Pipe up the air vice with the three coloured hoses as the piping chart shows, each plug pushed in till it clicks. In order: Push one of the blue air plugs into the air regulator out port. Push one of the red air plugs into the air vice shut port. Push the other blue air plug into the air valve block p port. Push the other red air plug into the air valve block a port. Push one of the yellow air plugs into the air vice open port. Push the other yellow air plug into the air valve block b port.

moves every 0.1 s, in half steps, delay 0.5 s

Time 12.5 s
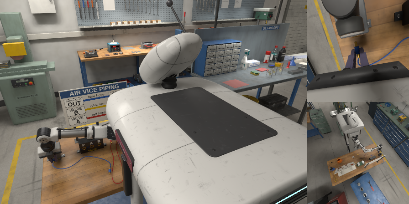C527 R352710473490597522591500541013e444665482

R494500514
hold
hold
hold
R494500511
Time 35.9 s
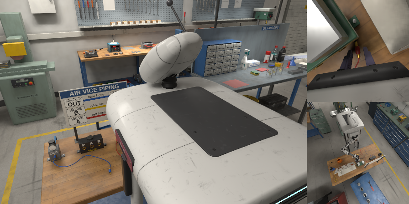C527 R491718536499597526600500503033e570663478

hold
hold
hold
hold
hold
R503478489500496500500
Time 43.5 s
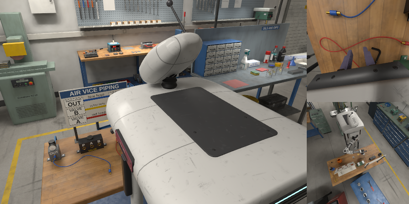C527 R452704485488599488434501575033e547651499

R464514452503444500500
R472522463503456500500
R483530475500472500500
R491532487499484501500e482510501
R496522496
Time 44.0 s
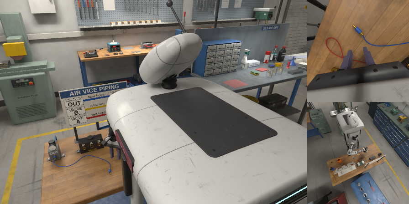C527 R441705468498599486402500518033e524649508

hold
hold
R500500500
hold
hold
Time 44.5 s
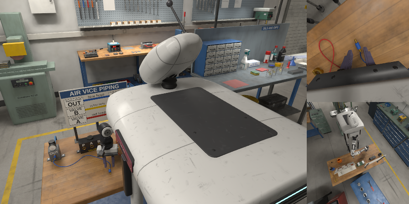C527 R435712461502599487401500488033e514652509

hold
R500506497501486499500
R499514496503472500500
R500524497501474501500
R501530499500486500500
R500524500500494500500
R500516500
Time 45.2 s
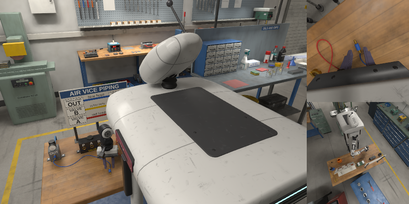C527 R435713460502599487401500484033e514652509

hold
R500502500
R500502500500500500468
hold
hold
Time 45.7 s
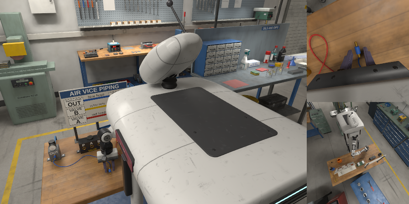C527 R435719460504599488404500471033e512654509

hold
hold
hold
hold
hold
R496476501500508500500
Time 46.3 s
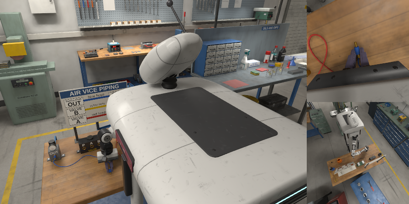C527 R435719460503599489404500471013e512654509

R490452504500518500500
R481448509500534500500
R475458514500548500500e491482502
R469470517500560500500e491486502
R465478518500566500500e491496502
R464486519499568501500e486500499
R465492521500568500500
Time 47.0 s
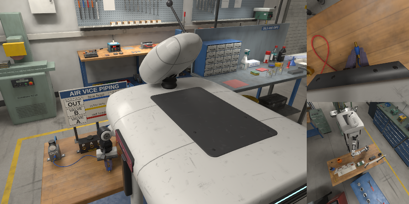C527 R434712461502599489402500480013e512652510

R465496521500568500500
R464496519500568500500
R464498519501568501500
R465500521501568501500e482500501
R466502520500568500500e476498500
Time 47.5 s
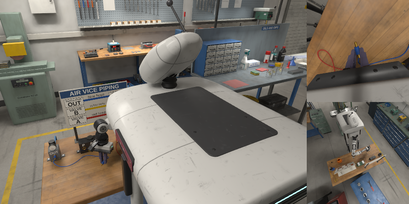C527 R425706465496599489407500537013e509650510

R466502522500568500500e476500500
R465502521500568500500
R465500521501568501500
R468500521501570501500
R468500521500570500500e472500499
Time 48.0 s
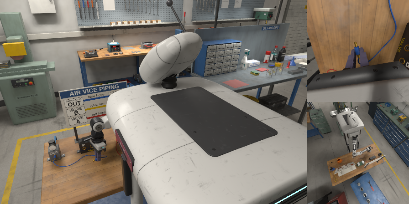C527 R416705471490599494447500585013e503651510

R466500522500568500500
R466498525500568500500
R465496527500568500500
R465496527501568501500e466498496
R466498528501566501500e465496494
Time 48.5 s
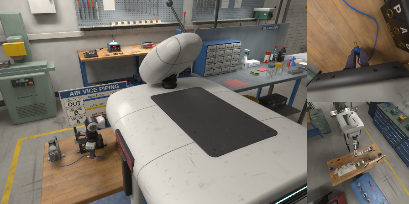C527 R407706476488599501509500600013e496653509

R466500528501564501500e464500493
R471508524500556500500e469504493
R478514520500544500500
R485520513501530501500
R491524508501518501500
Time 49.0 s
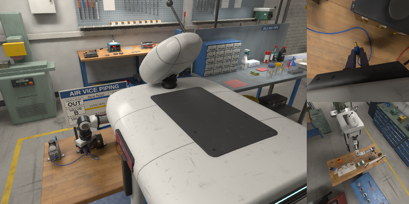C527 R397705483491599508566500575013e486653508

R496518504
R499506501500502500500
hold
hold
hold
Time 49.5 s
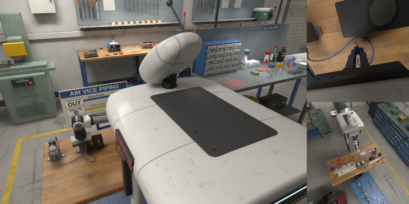C527 R391708488495599511591500542013e480655506

R504502507
R506502516
R503502519
R498502513
R495502510
R494502511
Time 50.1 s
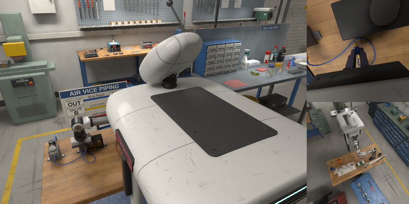C527 R391710489495599511591500540013e480656506

R495500513
R494500514
R494500511
hold
hold
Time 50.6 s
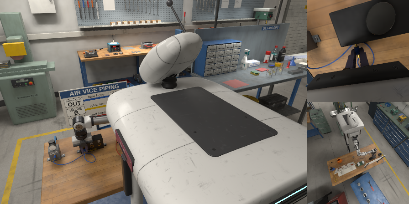C527 R391710492495599511591500541013e481656506

R494500511
R492500518
R490500522
R489500524
R492500518
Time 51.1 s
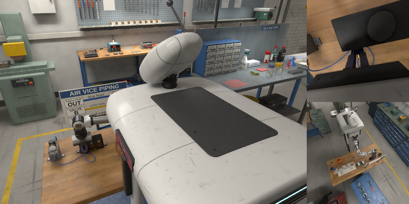C527 R390710494496599511591500540013e480656506

hold
hold
R495500507
R500500497503500503514
R502500496e506492503
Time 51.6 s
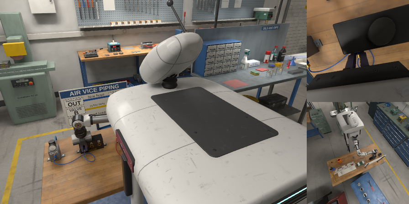C527 R389710496496599510591499541013e480656505

Re503490503
hold
hold
hold
R509468498
R523438495500502500503
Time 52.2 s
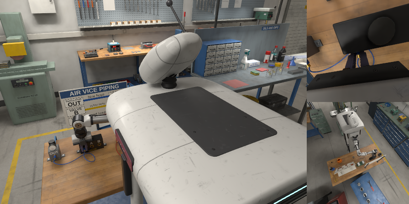C527 R390710495495599510591500541026e480655506

R548432499
R573446506499504499505
R593458529499506499500e589486514
R605470553499508499500e607486511
R602484577500512500500e609492504
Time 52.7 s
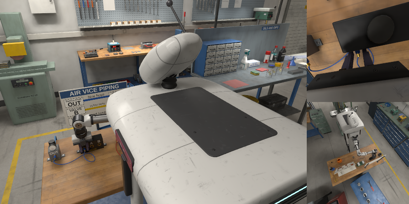C527 R391706495495599511591500541027e482653507

R596500591500512500500e599500496
R586522595501512499500
R579546590501512499500
R562564574500510500500
R544570555500508500500e539528486
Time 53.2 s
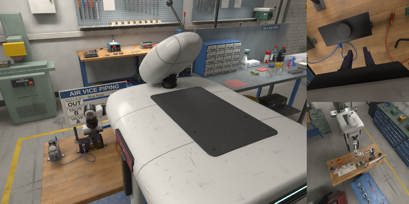C527 R413694503496599511593500536032e506649510

R524562529
R512546513501502499500
R503526503
hold
hold
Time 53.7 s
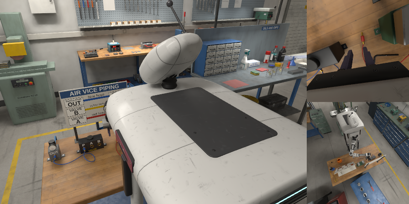C527 R433704525497599511597500526032e524656507

hold
hold
R500510500
R499520501
R497526500499502501500
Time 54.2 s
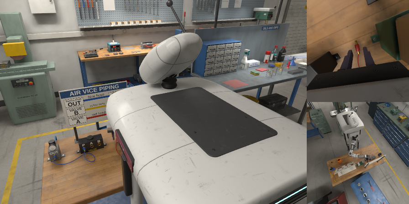C527 R435712528497599512597500524032e525658506

R499524499
R500520500
R500514500
hold
hold
R500504500500500500469
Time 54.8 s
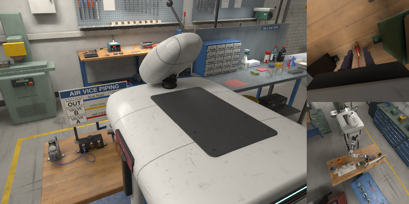C527 R435717528497599511597500523032e525661506

hold
hold
hold
hold
hold
hold
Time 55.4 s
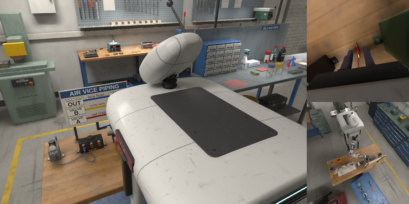C527 R435719528497599512597500523028e525662505

hold
R496478493
R494452481e498472507
R486438458499498499500
R478442434499494499500
R467458413497492500500
R459472402497492500500e460494509
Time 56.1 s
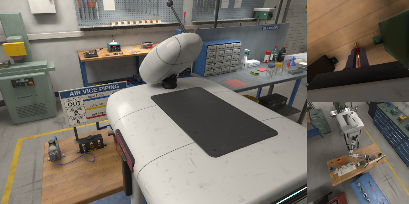C527 R435718528497599511597500523013e525662505

R448486401497490500500e441498510
R439494412499488499500e429496511
R424500434500488500500e415498507
R413504458501488501500e408500503
R415512480501490501500e418500499
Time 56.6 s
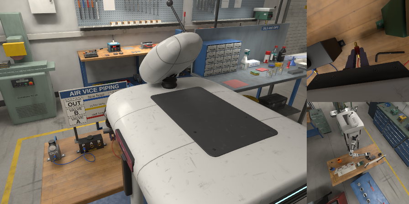C527 R429705512497599510596500527013e519656508

R430520494501492501500e434502495
R455524501
R476526500501498501500
R490518501501498501500
hold
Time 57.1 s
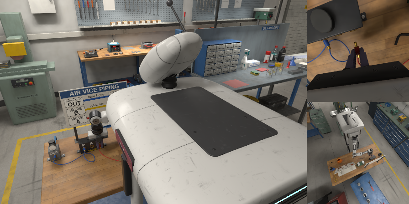C527 R410704494496599510593500537013e497656509

hold
hold
hold
R505502509
R508502515
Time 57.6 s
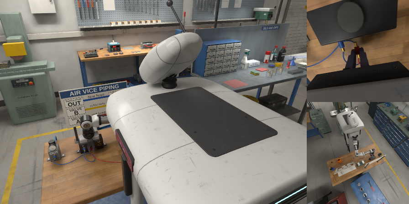C527 R401710493495599511591500540013e491658508

R503502516
R498502513
R497502511
R497502511
R495500513
R494500514
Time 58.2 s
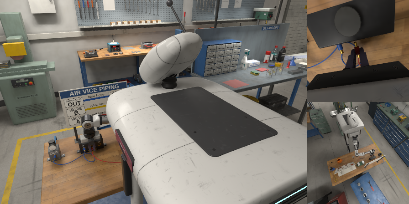C527 R402710496495599511591500540013e493658508

hold
hold
hold
R495500510
R492500518
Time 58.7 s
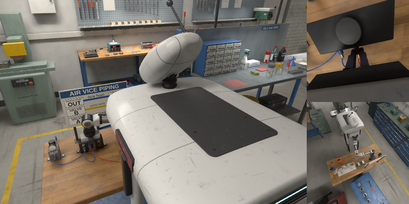C527 R401710499496599510591500540013e492658508

R490500522
R489500524
R492500518
hold
hold
R498500507e506490503
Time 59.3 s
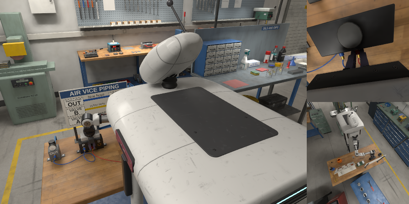C527 R401710500496599510591500541013e491658508

R501500499506500503514e507496502
R502500496e507496502
Re503500500
hold
hold
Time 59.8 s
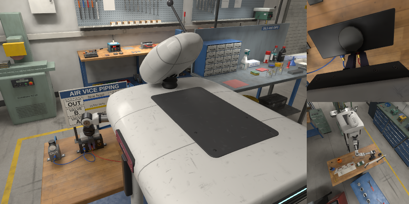C527 R400710500496599510591500541013e491657508

hold
hold
hold
R507470499
R520440501
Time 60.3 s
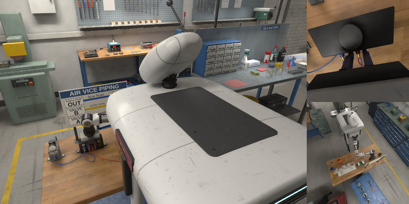C527 R401710500495599511591500541027e492657508

R542428508e539464510
R567432517497498500503e562468509
R586442535497496500500e586472506
R595452551499494499500
R596458567500492500500
R591462577500492500500
R587466583501492499500e579484485
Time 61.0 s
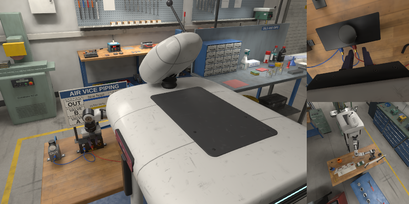C527 R407699501495599511591500541027e500651510

R584466586501492499500e572480484
R584464586503490500500e565480482
R584464586501492501503e560484480
R584466586501492501500e555484480
R582466587503492500500e542482484
